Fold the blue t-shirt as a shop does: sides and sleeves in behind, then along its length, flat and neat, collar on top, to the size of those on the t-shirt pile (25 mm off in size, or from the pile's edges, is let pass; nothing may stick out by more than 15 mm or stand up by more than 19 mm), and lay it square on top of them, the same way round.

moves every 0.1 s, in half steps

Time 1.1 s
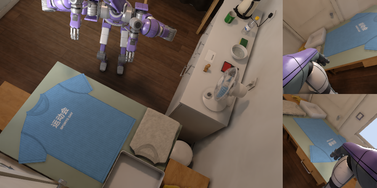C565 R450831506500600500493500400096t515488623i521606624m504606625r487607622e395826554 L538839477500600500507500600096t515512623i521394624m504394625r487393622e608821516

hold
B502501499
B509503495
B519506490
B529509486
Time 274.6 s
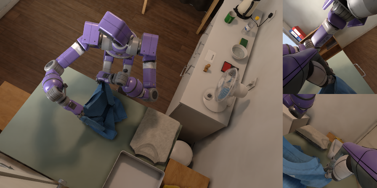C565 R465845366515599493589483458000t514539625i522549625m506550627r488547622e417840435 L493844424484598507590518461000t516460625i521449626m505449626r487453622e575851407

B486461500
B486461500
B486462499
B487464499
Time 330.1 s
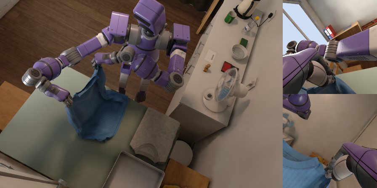C565 R459787360539590481581456461000t514539625i522549625m506550627r488547622e452790429 L488787419469595499595531500000t516460625i521449626m505449626r487453622e593769390

hold
hold
hold
hold
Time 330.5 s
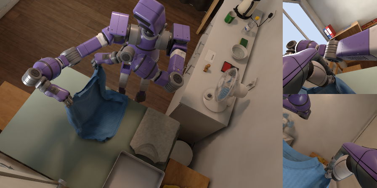C565 R459787360539590481581456461000t514539625i522549625m506550627r488547622e452790429 L488787419469595500595531500000t516460625i521449626m505449626r487453622e593769390

hold
hold
hold
hold
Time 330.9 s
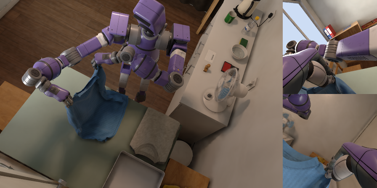C565 R459787360539590481581456461000t514539625i522549625m506550627r488547622e452790429 L488787419469595500595531500000t516460625i521449626m505449626r487453622e593769390

hold
hold
hold
hold
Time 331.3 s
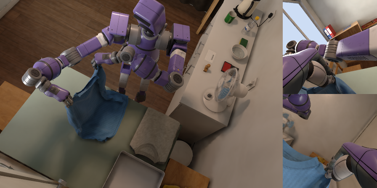C565 R459787360539590481581456461000t514539625i522549625m506550627r488547622e452790429 L488787419469595500595531500000t516460625i521449626m505449626r487453622e593769390

hold
hold
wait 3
L502500501
R502500499 L504500499 B500499500
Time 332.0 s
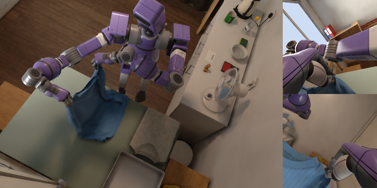C565 R459787360539590481581456461000t514539625i522549625m506550627r488547622e452790429 L488787419469595500595531500000t516460625i521449626m505449626r487453622e593769390

R505500497 L505500497 B499498500
R507500496 L505500497 B499497500
R507500498 L507500498 B498496500
R509500496 L509498496 B498495500
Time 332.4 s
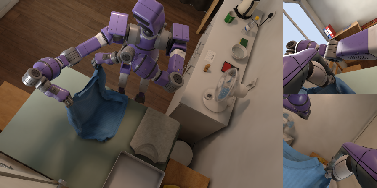C565 R459787360539590481581457461000t514539625i522549625m506550627r488547622e451790429 L489787419469595500595531500000t516460625i521449626m505449626r487453622e593769391

R512500495 L512498495 B498494500
R512498493 L512500493 B498493500
R512500493 L515500491 B497492500
R514500493 L514500493 B497492500
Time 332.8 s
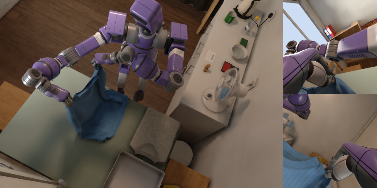C565 R459787360539590481581457461000t514539625i522549625m506550627r488547622e449791430 L489787419469595500595531500000t516460625i521449626m505449626r487453622e593770391

R518498494 L517500492 B497491500
R519498492 L519500492 B497491500
R520502489 L521500489 B496490500
R522502487 L521500489 B496489500
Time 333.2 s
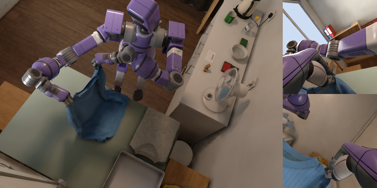C565 R460787359539590481581457461000t514539625i522549625m506550627r488547622e446792430 L489787419469595500595531500000t516460625i521449626m505449626r487453622e594771392

R523500490 L523500490 B495488500
R521498491 L521500489 B495487500
R524500488 L526500488 B495486500
R526500486 L526498488 B495486500
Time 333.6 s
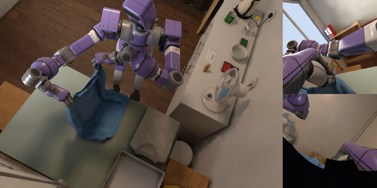C565 R459787360539590481581457461000t514539625i522549625m506550627r488547622e443793431 L489787419469595500595531500000t516460625i521449626m505449626r487453622e594772394

R526500486 L526500486 B495486500
R530498487 L528500487e533500500 B495486500
R530498487 L528500487 B495485500
R528500487 L528500487 B494485500
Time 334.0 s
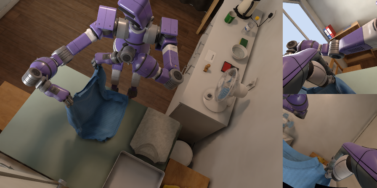C565 R460787360539590481581457461000t514539625i522549625m506550627r488547622e439794432 L489787419469595499595531500000t516460625i521449626m505449626r487453622e594772397

R529502485 L531500485 B494484500
R531500485 L531500485 B494484499
R533498486 L531500485 B494483499
R531500483 L531500483 B494483500
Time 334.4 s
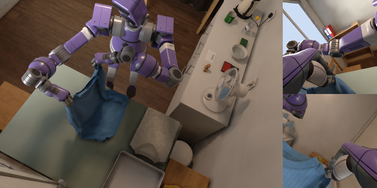C565 R459787360539590481581457461000t514539625i522549625m506550627r488547622e435795433 L488787419469595500595531500000t516460625i521449626m505449626r487453622e594774400

R531500483 L533498484 B494483500
R533500484 L533500484 B494483500
R533500486 L533500486 B494483500
R531500485498500499500 L531500485 B494483500
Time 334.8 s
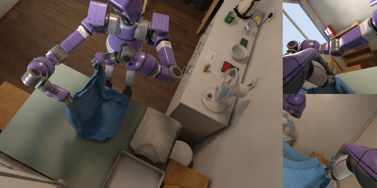C565 R459787360539590481581457461000t514539625i522549625m506550627r488547622e431796434 L488787419469595500595531500000t516460625i521449626m505449626r487453622e594776405

R531500485 L531500485 B494484500
R533500484 L533500484 B494483500
R533498484 L533500484 B494483500
R531498485 L531500485 B494484500
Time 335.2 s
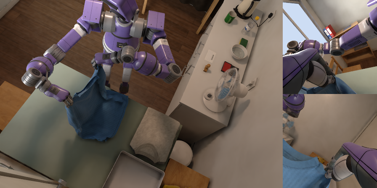C565 R459787360539590481581456461000t514539625i522549625m506550627r488547622e427796434 L488787419469595500595531500000t516460625i521449626m505449626r487453622e594778410

R528500487 L529500485 B494484500
R533500486 L531498483 B494484500
R529500485 L528498487 B494484500
R529500485e509494490 L528500487e530502512 B495485500
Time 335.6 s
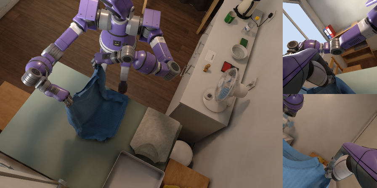C565 R459787360539590481581456461000t514539625i522549625m506550627r488547622e424796435 L488787419469595500595531500000t516460625i521449626m505449626r487453622e593780415

R528500487 L528502487 B495485500
R526500486 L528500487 B495486500
R526500486 L526500486 B495486500
R526498488 L526498488 B495487500
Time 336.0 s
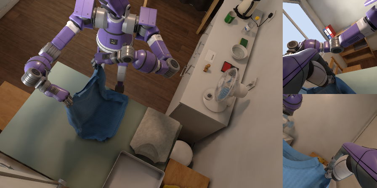C565 R459787360539590481581456461000t514539625i522549625m506550627r488547622e421795436 L488787419469595500595531500000t516460625i521449626m505449626r487453622e593781420

R523498490 L526500488 B495487500
R523500490 L523500490 B495488500
R521500489 L521500489 B496489500
R521500491 L519500490 B496489500
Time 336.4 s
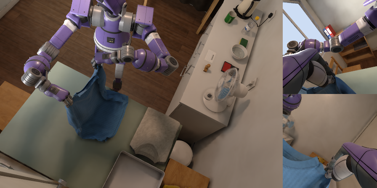C565 R459787360539590481581456461000t514539625i522549625m506550627r488547622e419794436 L488787420469595500595531500000t516460625i521449626m505449626r487453622e592782424

R519500490 L520500489 B497490500
R517500492 L517500492 B497491500
R517498492 L517500492 B497491500
R517500492 L516500494 B497492500
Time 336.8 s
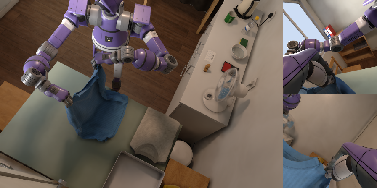C565 R459787360540590481581456461000t514539625i522549625m506550627r488547622e417794437 L488787419469595500595531500000t516460625i521449626m505449626r487453622e591783427

R514500493 L514500493 B497493500
R512500495 L512500495 B498494500
R509500496 L509498496 B498495500
R507500496 L507498496 B498496500
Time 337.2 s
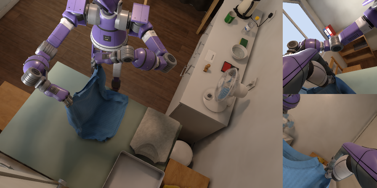C565 R459787360539590481581456461000t514539625i522549625m506550627r488547622e416794437 L488787419469595500595531500000t516460625i521449626m505449626r487453622e590784430

R505500497 L507500496 B499497500
R504498499 B499497500
R505500497
L501500498
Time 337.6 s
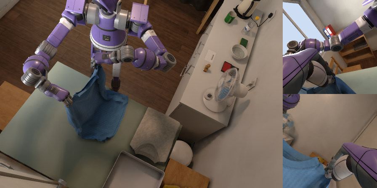C565 R459787360539590481581456461000t514539625i522549625m506550627r488547622e416793437 L488787420469595500595531500000t516460625i521449626m505449626r487453622e589784431

hold
hold
hold
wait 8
R498502501 L498502501
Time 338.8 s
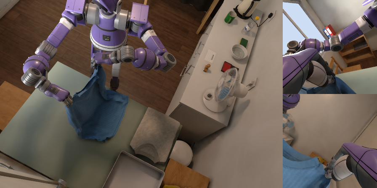C565 R459787360539590481581456461000t514539625i522549625m506550627r488547622e416793437 L488787419469595500595531500000t516460625i521449626m505449626r487453622e589784431

R486514505 L486514507
R474528512501500502500 L474528512501500498500
R467534514 L467534514501502498500
R465536516501500504500 L465536516501502498500
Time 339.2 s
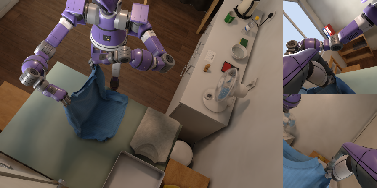C565 R455792362539590481581457461000t514539625i522549625m506550627r488547622e413797440 L484791421470595500595530500000t516460625i521449626m505449626r487453622e587785429

R467536514501500504500 L467536516
R467536514503500505500 L467536516499500498500
R467534514 L467534514499500496500
R467534514501500502500 L467534514
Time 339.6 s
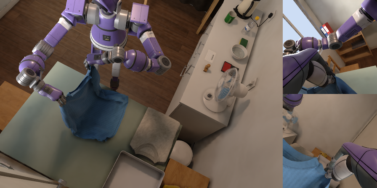C565 R448799365536592482582460460000t514539625i522549625m506550627r488547622e409801443 L477799424472596500596528499000t516460625i521449626m505449626r487453622e582788427

R467536514501500502500 L467534514501502498500
R467534514503500503500 L467536516
R467534514503500505500 L467536516501502498500
R467534514 L467534514
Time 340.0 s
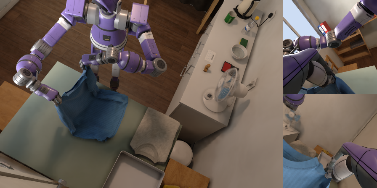C565 R441807368534593484583462459000t514539625i522549625m506550627r488547622e405805447 L470807428474596501596526498000t516460625i521449626m505449626r487453622e576791424

R467536514501500504500 L467536514501500498500
R467536514 L467536514499500498500
R469534515503500503500 L467534516499502498500
R467536514503500503500 L467534514e469508492
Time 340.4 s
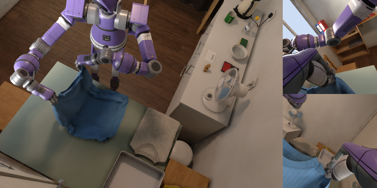C565 R434814371532594485584465459000t514539625i522549625m506550627r488547622e402808451 L463814431475597501597525497000t516460625i521449626m505449626r487453622e569795423

R467534514501500504500 L467536514501500498500e470510494
R469538515501500504500 L469536515501500496500
R470534513501500504500 L469536515
R470540513503500503500 L470538513499502498500
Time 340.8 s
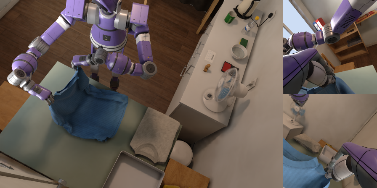C565 R427822374529595486585468458000t514539625i522549625m506550627r488547622e399810455 L456822434477597501597523497000t516460625i521449626m505449626r487453622e563797422

R472536513503498503500 L470536513499502498500
R469538515503500505500 L467536514
R470536513501500504500 L469536515501502498500
R469536515501500504500 L469536515499502498500
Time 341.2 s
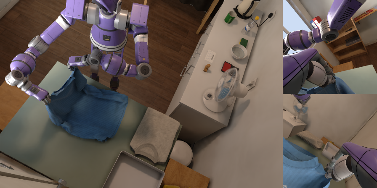C565 R420830377527596487586470458000t514539625i522549625m506550627r488547622e398812458 L450830437479598501598521495000t516460625i521449626m505449626r487453622e556802421

R470536513503500505500 L469538515499500496500
R470536513 L469536515
R469538515501500504500 L467538514501502498500
R469538515501500504500 L468536512501502498500
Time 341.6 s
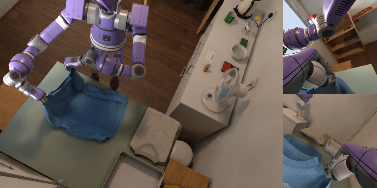C565 R414838380524596488587473458000t514539625i522549625m506550627r488547622e396814461 L443838440481598501598519495000t516460625i521449626m505449626r487453622e548806422

R470536513503500505500 L469536515499502498500
R472534513 L472536513
R483520508 L481522508501500498500
R495508503
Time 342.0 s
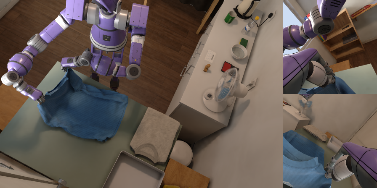C565 R408844382522597489587475458000t514539625i522549625m506550627r488547622e395815463 L437844442483598501598518494000t516460625i521449626m505449626r487453622e542809424

R500500500 L500500500500500500500
hold
hold
hold
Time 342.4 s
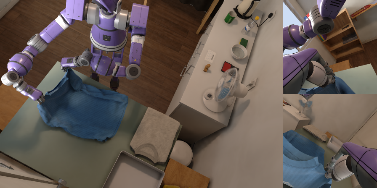C565 R408844382522597489587476458000t514539625i522549625m506550627r488547622e395815463 L437844442483598501598518494000t516460625i521449626m505449626r487453622e542809424

hold
hold
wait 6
R502500499 L502500501
L502500499 B499499500
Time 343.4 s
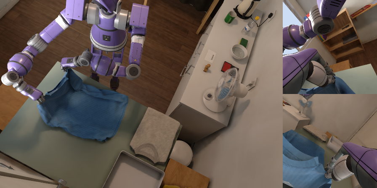C565 R408844382522597489587476458000t514539625i522549625m506550627r488547622e395815463 L437844442482598501598518494000t516460625i521449626m505449626r487453622e542809424

R505500497 L505500497 B499497500
R507500496 L507498496 B499496500
R510500494 L507498496 B498495500
R512500493 L512500493 B497494500
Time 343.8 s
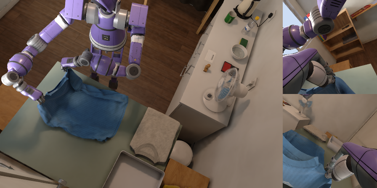C565 R409844382522597489587476458000t514539625i522549625m506550627r488547622e394815463 L437844442482598501598518494000t516460625i521449626m505449626r487453622e542809424

R514500493 L514500493 B497493500
R514500493 L514500493 B497492500
R517500490 L517500490 B496491499
R520500489 L520500489 B496490499
